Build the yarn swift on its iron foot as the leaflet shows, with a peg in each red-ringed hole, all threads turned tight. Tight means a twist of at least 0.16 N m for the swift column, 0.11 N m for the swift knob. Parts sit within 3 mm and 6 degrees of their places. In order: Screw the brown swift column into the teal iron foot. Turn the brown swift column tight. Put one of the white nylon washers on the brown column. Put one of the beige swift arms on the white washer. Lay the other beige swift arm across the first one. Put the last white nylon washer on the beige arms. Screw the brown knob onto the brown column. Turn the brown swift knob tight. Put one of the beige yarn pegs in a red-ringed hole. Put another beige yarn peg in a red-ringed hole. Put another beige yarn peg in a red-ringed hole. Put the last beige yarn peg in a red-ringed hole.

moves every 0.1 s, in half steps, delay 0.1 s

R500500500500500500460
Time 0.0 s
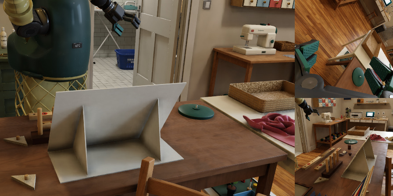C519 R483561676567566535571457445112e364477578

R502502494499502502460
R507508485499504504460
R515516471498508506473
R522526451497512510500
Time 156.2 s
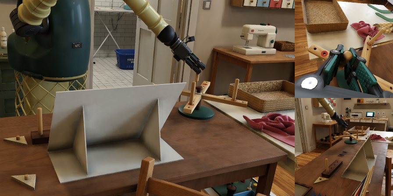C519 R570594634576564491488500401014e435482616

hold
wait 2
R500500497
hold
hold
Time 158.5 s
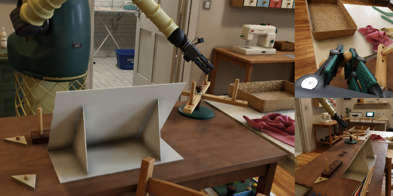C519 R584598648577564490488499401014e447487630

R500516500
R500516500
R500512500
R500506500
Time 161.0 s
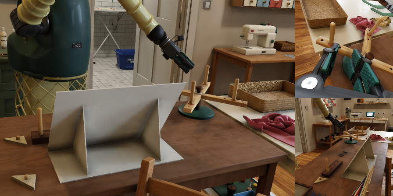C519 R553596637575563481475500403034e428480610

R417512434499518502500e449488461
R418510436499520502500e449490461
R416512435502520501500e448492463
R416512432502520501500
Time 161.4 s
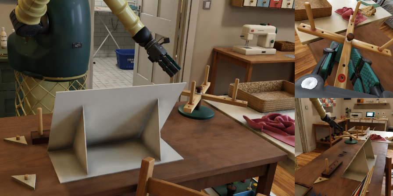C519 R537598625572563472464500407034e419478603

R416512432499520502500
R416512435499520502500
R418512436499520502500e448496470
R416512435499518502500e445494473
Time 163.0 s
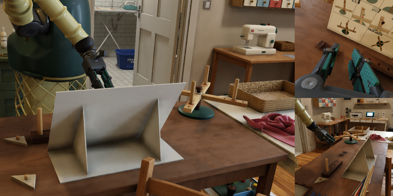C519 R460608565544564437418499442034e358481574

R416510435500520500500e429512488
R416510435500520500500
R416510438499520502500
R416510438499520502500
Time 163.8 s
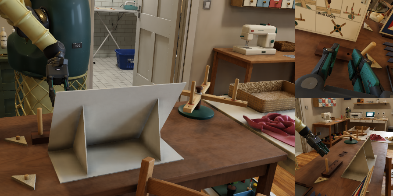C519 R425612539526564427406500466034e329487572

R437506451499516502500
R456504466499510502500
R472502481499508502500
R489500491
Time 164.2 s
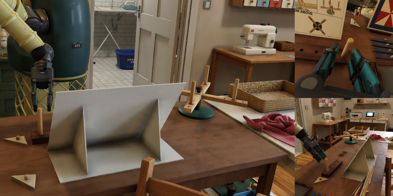C519 R412614529518563425403499476034e317491572

hold
hold
R500498500
hold
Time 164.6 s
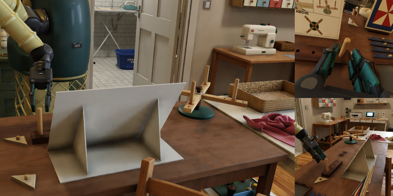C519 R412614529517563425403499476034e317491572

hold
hold
R503498502
hold
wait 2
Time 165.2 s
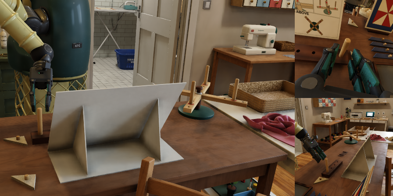C519 R412613529517563425403499476034e318491572

R501502496500500500495
R503506490
R507512478
R507518468
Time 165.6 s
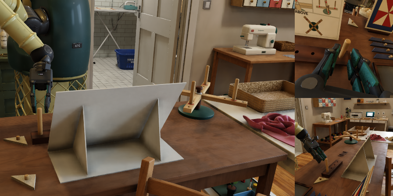C519 R413615526517563425403499476029e319492571

R509522462e515510487
R509520462501498498500
R509516469
R506512476500500500500
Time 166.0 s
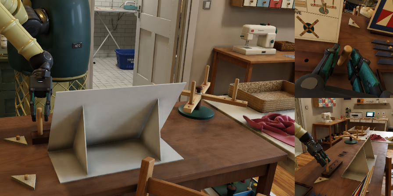C519 R415620518518564425403499476029e321495568

R504508485
R503502492
hold
hold
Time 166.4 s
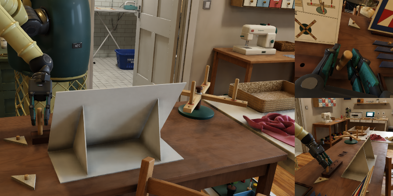C519 R415621515518564425403499476029e323496568

R502500501500500500471
hold
hold
hold
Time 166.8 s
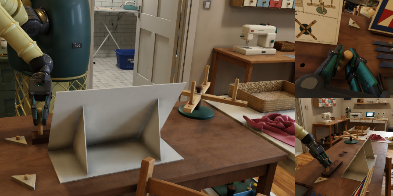C519 R415621515518564425403499476015e323496567

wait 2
R500492500
R500482500
R500466503
R505454506
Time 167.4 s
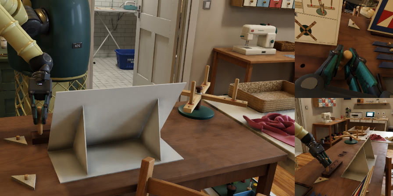C519 R415618515518564425403499476015e321494569

R516452515500496500500
R530458526500492500500
R547468541500486500500e523470516
R563478556500482500500
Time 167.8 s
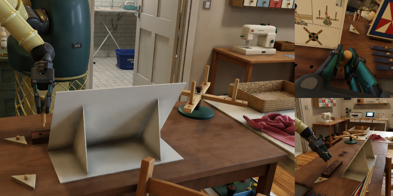C519 R420609520521564426404499472015e323487574

R571484565500480500500
R574488567500478500500
R576490569500476500500
R577490570500476500500e549486502
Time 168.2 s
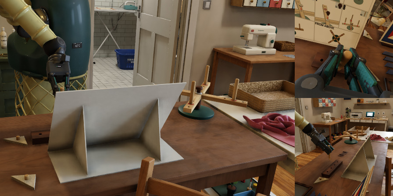C519 R433606532531564429409499459015e330484574

R576490571500478500500e553484503
R576490569501478498500e550486503
R576488569501476498500
R576490569500476500500
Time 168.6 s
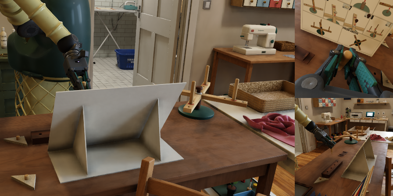C519 R452603549544564437418499443015e345480575

R576490569500476500500
R575490570501478498500e554490509
R575488570501478498500
R576488569500476500500
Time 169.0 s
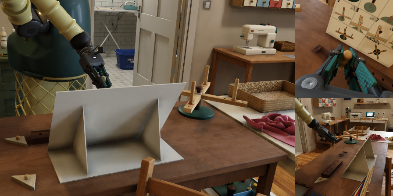C519 R469601565554564445429499430015e358477577

R576490569500476500500
R576490569501476498500e555492514
R576488569501478498500e557490518
R575488570500478500500
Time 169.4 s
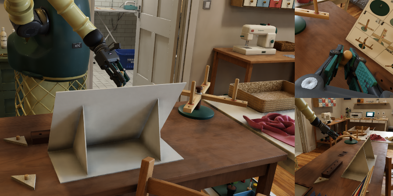C519 R484599578562564454441499420015e368476580

R575488570500476500500
R574488567501476498500
R574488567501478498500e554496522
R574490567500478500500e558494527
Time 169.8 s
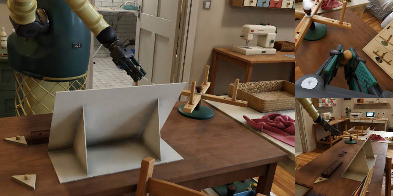C519 R500596593568564465455499411015e381474584

R568490563500480500500e550496521
R558490552501482498500e541500516
R540492536501486498500e527500511
R524496521500492500500e514502505
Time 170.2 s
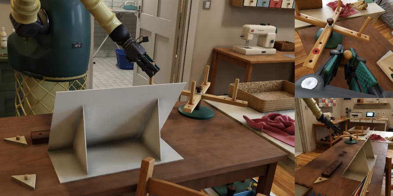C519 R516594608573564477470500405015e394473591

R510498510500496500500e504502501
hold
hold
hold
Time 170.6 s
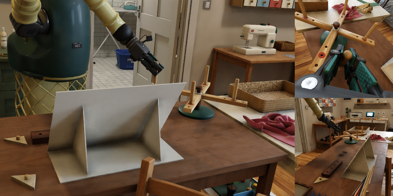C519 R518594610574564479472500404015e395473591

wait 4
R500500500
hold
hold
R504500505
R510500510
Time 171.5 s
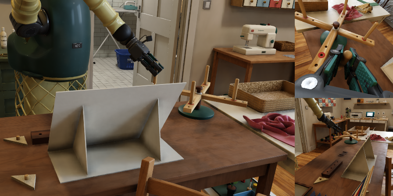C519 R518594610574564479472500404015e395473591

R518500519
R525502527
R531502532
R535500537
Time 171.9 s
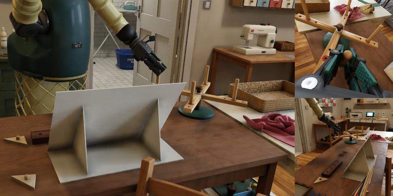C519 R523595615574564479472500404015e399474594

R535500537
R534502534e539500525
R526504528e533502520
R517506521e521504511
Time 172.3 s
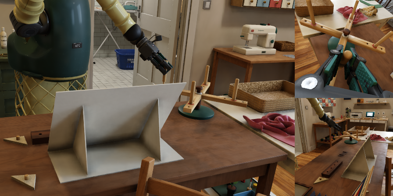C519 R530595622574564478472499404015e408474599

R510506510e513508503
R503508502e506508495
R500510500e505510494
R500512500e503510492
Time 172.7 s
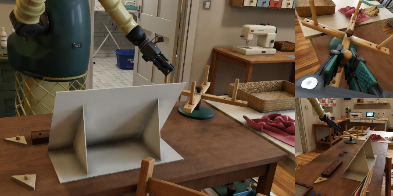C519 R532597624574564479472500404015e412475601

R500514500e506512492
R500516500e507512490
R500518500e507514490
R500516500e507514490
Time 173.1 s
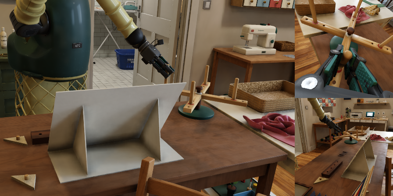C519 R532601624574564479472500404015e414478598

R500512500e505510494
R500506500e504506495
R500504500e501504498
hold
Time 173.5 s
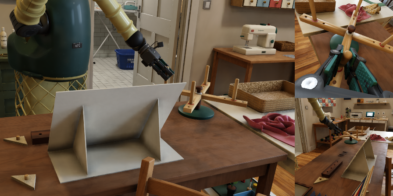C519 R532603624574564479472500404015e414480597

R499500502
hold
hold
hold
R500500500500500500519
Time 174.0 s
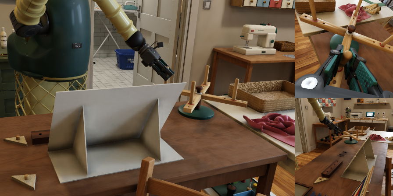C519 R532603624574564479472500404015e414480597

hold
hold
hold
hold
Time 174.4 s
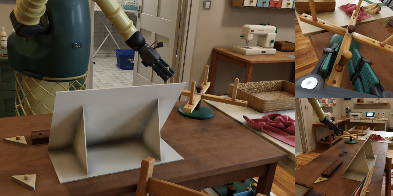C519 R532603624574564479472500404034e414480597

hold
R493496502
R486492505
R474482508
R463476512
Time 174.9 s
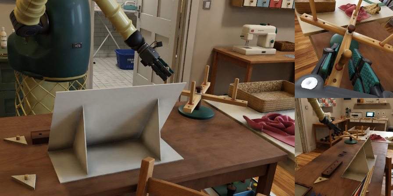C519 R530601625574564478472500404034e411478597

R453468515e461466508
R449462517500502500533e456458514
R447450517500504500500e450450522
R449444517500504500500e446444531
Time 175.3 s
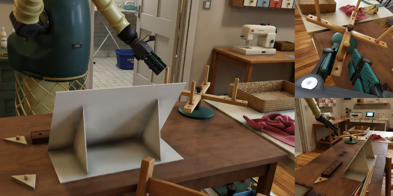C519 R519594628574564478471500404050e402469600

R456440514500506500500e445442538
R463442512
R475458509499504502500
R486476505
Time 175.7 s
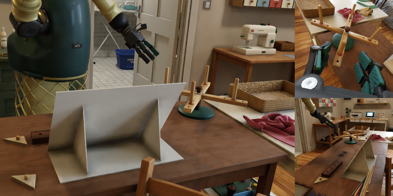C519 R511582630573563476469500405067e392461605

R495490504
hold
hold
hold
